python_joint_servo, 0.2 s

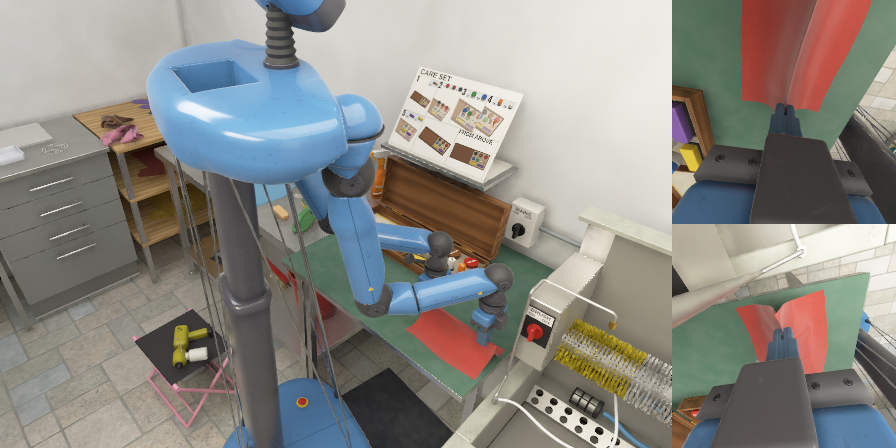R joints 21 5 98 0 -103 55, 438 -356 935, 0 0 -100, -97 -24 0, 2. L joints -51 24 72 0 -96 -25, 395 -174 936, 0 0 -100, -97 -24 0, 2. Torso joints 816. Base. Camera -358 -998 1949, 38 74 -56, 89 -46 0
right.servo_j([0.374, 0.083, 1.718, -0.002, -1.804, 0.954])
right.gripper.move(0.002)
left.servo_j([-0.891, 0.417, 1.256, -0.002, -1.671, -0.436])
left.gripper.move(0.002)
torso.move(0.816)
base.move(0.000, 0.000, 0.000)

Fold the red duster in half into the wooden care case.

right.servo_j([0.376, 0.055, 1.809, 0.030, -1.827, 0.961])
right.gripper.move(0.006)
left.servo_j([-0.902, 0.381, 1.366, -0.041, -1.724, -0.432])
left.gripper.move(0.000)
